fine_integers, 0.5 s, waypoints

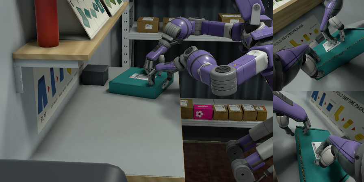R 554 -44 68, -5 1 -100, 87 50 -4, 20, tips 15 29 124, 21 64 125, 3 65 125, -13 65 121. L 540 85 58, 31 -10 -94, -90 30 -33, 33, tips 15 -23 124, 21 -71 125, 4 -71 125, -13 -72 122. Base. Camera 514 1906 655, 6 -94 -33, -100 -7 1
55407,-4422,6820,-15497,-26743,245,2008,1514,2948,12418,2090,6428,12546,342,6484,12495,-1263,6466,12148,54017,8511,5775,-17035,23649,-3915,3338,1460,-2278,12448,2130,-7099,12485,410,-7133,12502,-1281,-7185,12180,0,0,0

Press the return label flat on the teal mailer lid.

53946,-3921,6272,-15369,-26724,404,2039,1527,2946,12418,2148,6482,12559,350,6591,12597,-1267,6483,12154,54079,8457,4899,-17144,23769,-3825,3623,1479,-2296,12450,2126,-7106,12483,321,-7524,12817,-1278,-7190,12177,21,0,0
